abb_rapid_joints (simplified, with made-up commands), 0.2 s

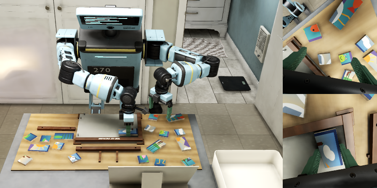R joints 121 -6 -105 72 -79 77 -15, 493 92 44, 0 0 -100, 100 1 0, 47. L joints 113 60 -84 126 92 -94 19, 405 257 102, 0 0 -100, 74 68 0, 110. Torso joints 419. Base. Camera 1920 44 1173, -84 6 -54, 5 100 4
T_ROB_R: MoveAbsJ [121.3,-5.5,-105.5,72.0,-79.4,76.5,-15.1], v10, fine, tool0;
T_ROB_R: g_MoveTo 47.1;
T_ROB_L: MoveAbsJ [113.1,59.9,-83.7,125.8,91.8,-94.1,18.6], v10, fine, tool0;
T_ROB_L: g_MoveTo 110.0;
Set_torso [418.5];
Set_base [0.0,0.0,0.0];

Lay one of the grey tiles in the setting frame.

T_ROB_R: MoveAbsJ [120.6,-6.2,-105.8,71.2,-79.8,76.0,-15.0], v50, fine, tool0;
T_ROB_R: g_MoveTo 42.8;
Set_base [0.0,-0.1,0.0];
